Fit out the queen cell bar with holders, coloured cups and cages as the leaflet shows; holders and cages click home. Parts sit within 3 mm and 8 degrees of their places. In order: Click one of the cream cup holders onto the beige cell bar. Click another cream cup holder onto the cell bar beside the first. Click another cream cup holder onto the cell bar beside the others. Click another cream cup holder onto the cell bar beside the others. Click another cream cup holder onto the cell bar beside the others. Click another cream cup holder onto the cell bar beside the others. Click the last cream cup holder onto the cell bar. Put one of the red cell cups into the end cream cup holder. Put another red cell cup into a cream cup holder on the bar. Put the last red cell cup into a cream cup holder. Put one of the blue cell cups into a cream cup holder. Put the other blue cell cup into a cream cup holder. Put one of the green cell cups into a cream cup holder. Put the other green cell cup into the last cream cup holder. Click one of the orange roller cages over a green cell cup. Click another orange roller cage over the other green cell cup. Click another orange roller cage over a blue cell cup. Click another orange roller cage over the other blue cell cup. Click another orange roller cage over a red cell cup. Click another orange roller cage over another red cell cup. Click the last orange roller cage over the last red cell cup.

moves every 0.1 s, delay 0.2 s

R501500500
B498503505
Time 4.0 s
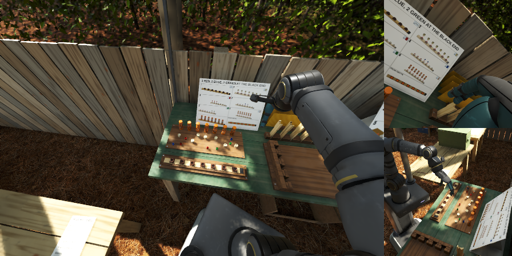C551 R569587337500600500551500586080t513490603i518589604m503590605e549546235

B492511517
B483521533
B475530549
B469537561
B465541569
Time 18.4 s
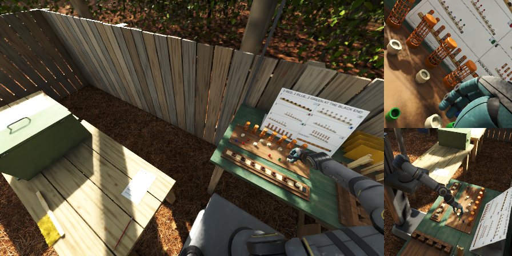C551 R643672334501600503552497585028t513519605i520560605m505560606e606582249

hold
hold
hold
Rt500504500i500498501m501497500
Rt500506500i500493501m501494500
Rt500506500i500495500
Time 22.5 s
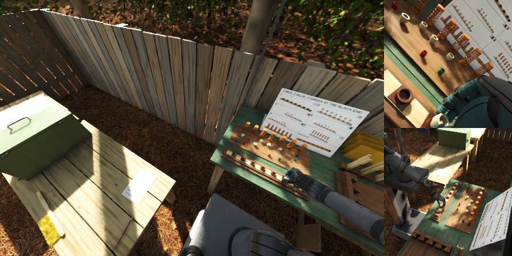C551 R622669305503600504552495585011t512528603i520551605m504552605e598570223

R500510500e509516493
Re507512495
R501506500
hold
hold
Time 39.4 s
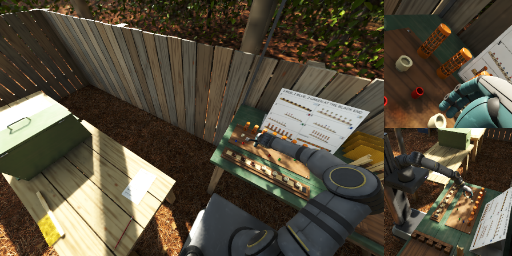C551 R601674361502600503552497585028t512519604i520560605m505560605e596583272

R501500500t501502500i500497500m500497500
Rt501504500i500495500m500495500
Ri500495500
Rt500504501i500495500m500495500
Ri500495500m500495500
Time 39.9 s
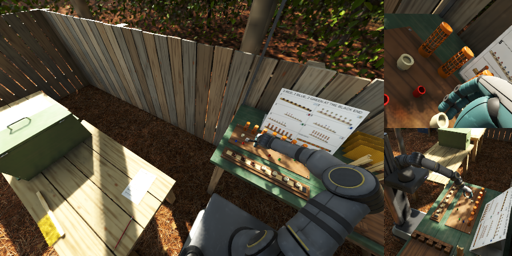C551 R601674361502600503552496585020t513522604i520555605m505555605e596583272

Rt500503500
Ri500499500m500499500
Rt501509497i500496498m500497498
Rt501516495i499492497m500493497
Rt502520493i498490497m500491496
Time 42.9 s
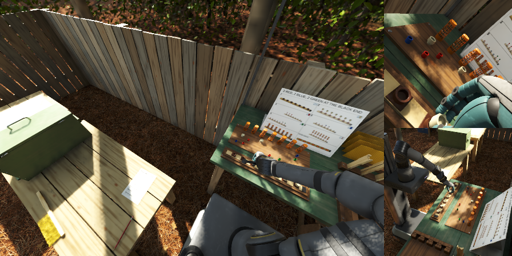C551 R586668327503600502552497585011t512527604i520550605m506551605e593565252

R500502500499500496500
R499502500499500493500
R499506500499500493500
R499510500499500496500t504521492
R500510500
hold
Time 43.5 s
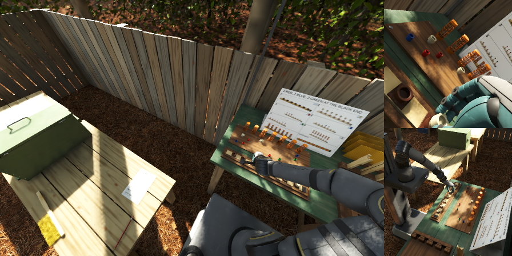C551 R586669327510600502552494585011t512527604i521550605m506551605e593566255

R501506500
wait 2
R501502500t502516494i498491497m499491496
R501501500t501506499i499497499m500497499
R501500500t500499500i500501500m500501500
R501497500t500499500
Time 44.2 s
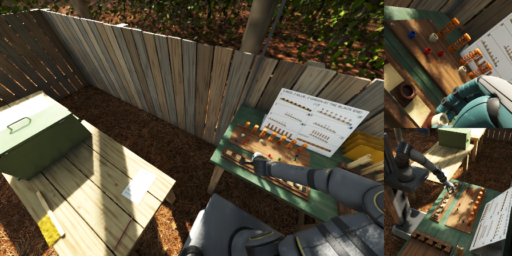C551 R586670327510600501552494585012t513526604i521550605m505551605e593567255

R501489500t500499500i500502500m500502500
R502482503500502500500t500498500i500502500m500502500e490488493
R510480514501508501500t500495500i500507500m500506500e492493500
R519485528501514502500t500494500i500507500m500506500e500504511
R529492542501518503500e506516523
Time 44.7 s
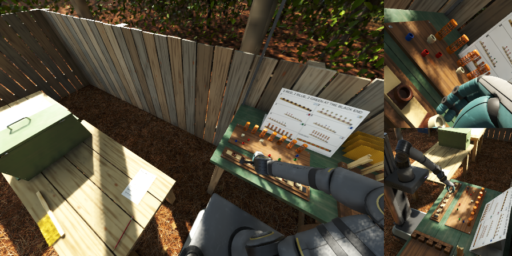C551 R587666328510600501553494585017t513524604i521553605m506554605e590563254

R535496552501518503500t500498500e510525531
R538500557502517502500i499501500e511531535
R539502558502517502500e509536538
R539507557502517502500e505541540
R537511554502518502500e501545540
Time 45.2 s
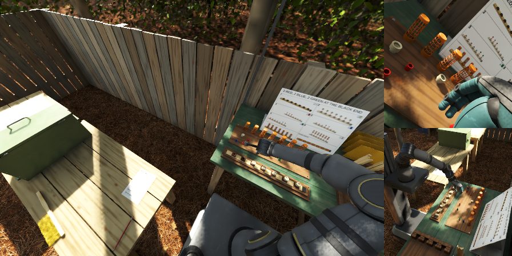C551 R599663347506600501572495569028t513519604i520560605m506560605e594574266

R531516544502516502500
R523520532502514501500
R513522517501509500500
R506522507
R502515502
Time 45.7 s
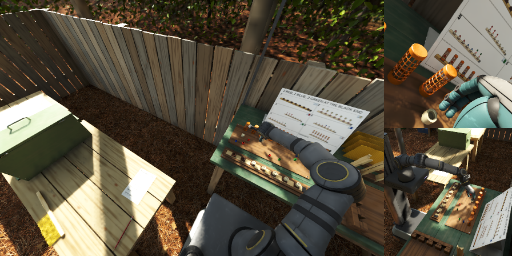C551 R612669367502600501587497550028t513519604i520560605m506560605e593591280

hold
hold
hold
hold
Rt500505500i500496500m500495500
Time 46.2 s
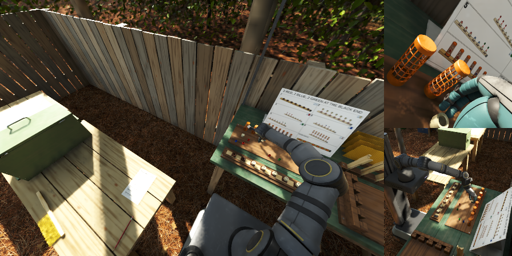C551 R613674368503600501588497548028t513519604i520560605m506560605e593593282

hold
Ri500496500m500495500
Rt500504500i500496500m500495500
Rt500504500i500496500
Ri500496500
Rt500503499i500499500
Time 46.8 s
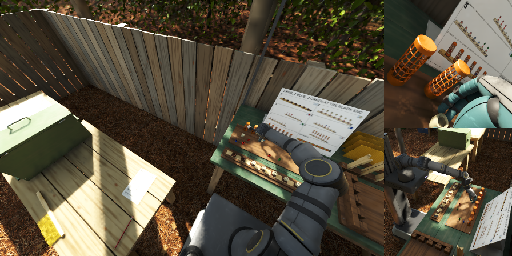C551 R613674368503600501588497548016t513525605i520553605m506553605e593593282

Rt500510497i499496499m499495498
Rt501517494i499493497m499491496
Rt501518493i499492496m499490495
R500495499t501518494i499491497m500490496
R498487497500498500500m500490496
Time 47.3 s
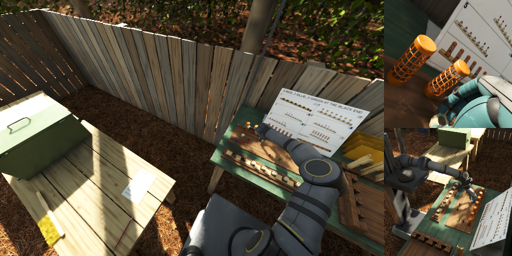C551 R613674368503600501588497548012t514527604i520552605m505551605e593593282

R491479492500494500500
R480475483500489500500
R468476472500485500500
R460481463500484500500
R454486459500484501500e498463468
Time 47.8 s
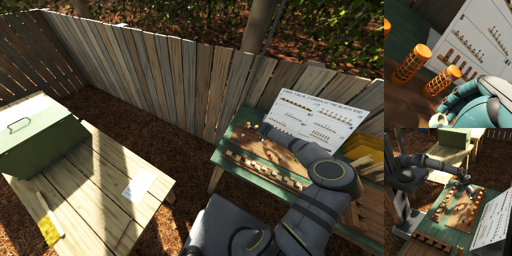C551 R607666363503600502582496557011t514527604i520552605m505551605e593584276

R451491457499485501500e495467470
R450495457499485501500e493471473
R450498457499485500500e491473476
R454501460499484500500e491478480
R460503465499484501500e493483483
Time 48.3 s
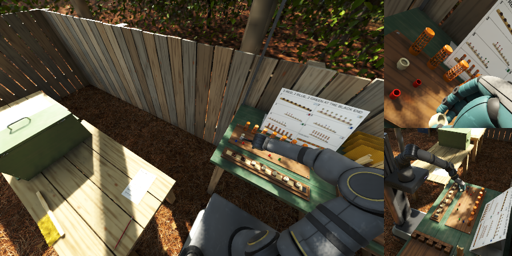C551 R587662346503600503567496574011t514527604i520552605m505551605e591569263

R470506473499487501500
R480510483500490501500
R490510491
hold
hold
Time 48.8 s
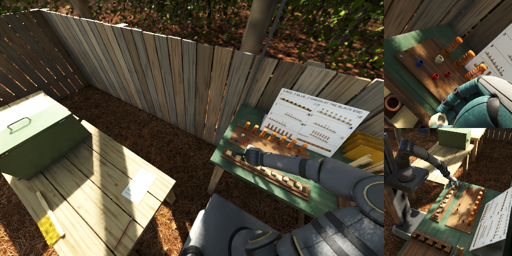C551 R575665335502600503553496585011t514527604i520552605m505551605e590566259

R500500500
R500500500
hold
Rt501520492i498490497m499489495
R501501499t501521491i498489496m499488494
R501502499500500499500
R501503499
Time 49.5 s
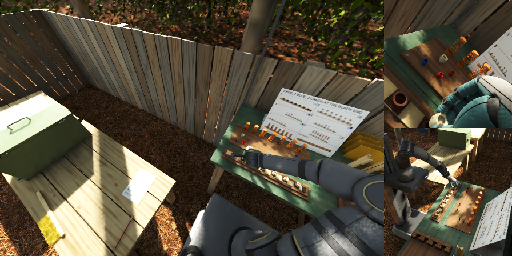C551 R574666334502600503552496585011t513527604i520552605m505551605e590566260

R501504500499500498500
R500505500498500498500
R500505500498500498500
R500504500
R501503500
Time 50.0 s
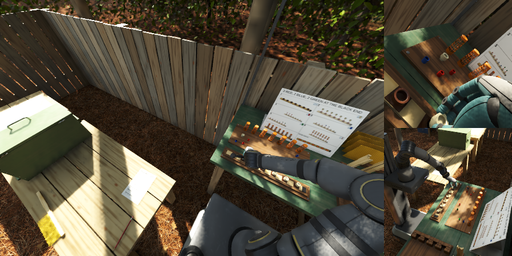C551 R574668334504600502552496585011t514528604i520552605m504551605e590567261

hold
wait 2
Rt500520492
R501502500499500499500
R501506499
R501510499
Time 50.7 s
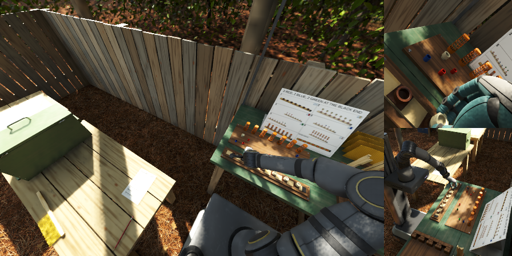C551 R574668334505600501552496585011t513528604i520552605m504551605e590567262

R501511499
hold
hold
hold
R500502500t500516494i499492497m500492496
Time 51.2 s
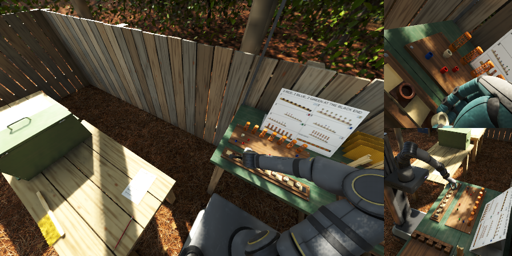C551 R574670334506600501552496585011t513528604i520552605m504550604e591569264

R500501500t500505498i499497499m500497499
R501499500t500499500i500501500m500501500
R501497500t500499500i500501500
R501490500t500498500i500502500m500502500
R501482503t500498500i500502500m500502500e495490491
R505481518t500494500i500506500m500506500
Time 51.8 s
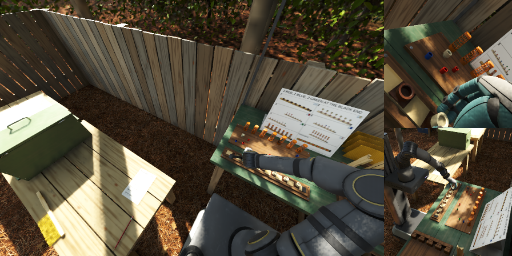C551 R574669334506600501552497585015t513525604i520554605m504553605e590568263

R509484536501500501500m501506500
R513492551501499502500m501505500
R515496558e506524526
R516500560501500502500e506530530
R516503561e503534532
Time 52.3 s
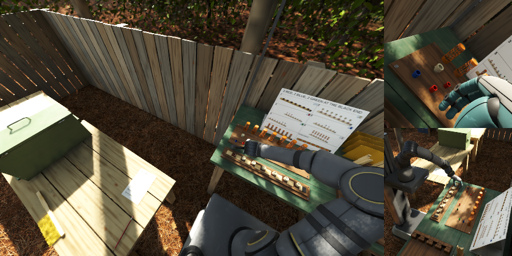C551 R578664349504600501552497586027t513520604i520559605m505559605e590570267

R516507560502500501500t500499501e499535533
R515510556e496537533
R513516546502500501500
R510521534
R506523520
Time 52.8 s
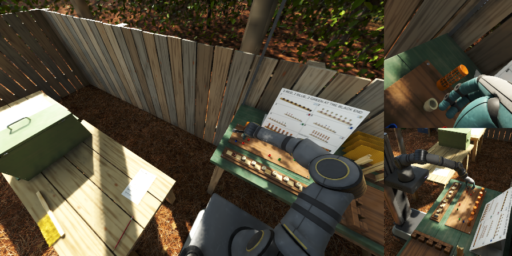C551 R584667373502600502552497585028t512518605i520560605m505559605e589585281

R503520509
R501513502
hold
hold
R500500500
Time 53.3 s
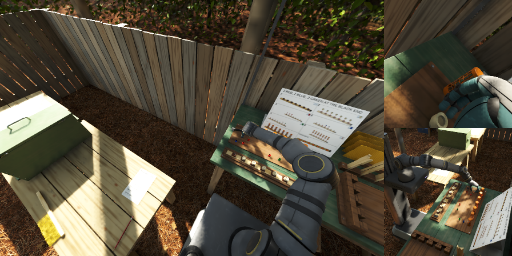C551 R585674379502600503552497585028t512518605i520560605m505559605e588592285

hold
Rt500504500i500499501m500498501
Rt500506500i500493501m500496501
Rt500506500i500496500m500495500
Rt500505500i500493500m500494500
Ri500497500m500497500
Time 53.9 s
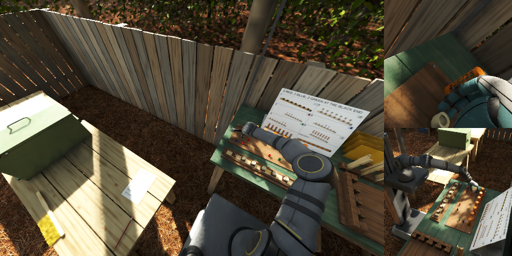C551 R585674379502600503552497585018t513524605i520555606m505555606e588592285

Rt500505498i499495499m500497499
Rt501513496i499493498m500494497
Rt502519493i498490497m500491496
R501498499t502519493i498490496
R500490498i498490496m500491496
